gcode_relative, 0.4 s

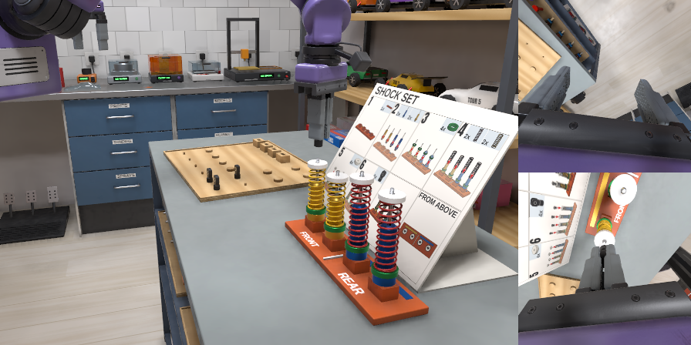R 293 -646 1028, 0 0 -100, -98 21 0, 8. L 490 165 1153, 0 0 -100, 0 100 0, 94. Base. Camera -474 -966 1220, 82 48 -31, 50 -86 0

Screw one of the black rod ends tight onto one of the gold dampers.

T1 G91 G1 X0.1 Y-0.1 Z-6.2 A0.0 B0.0 C0.0 S0.0
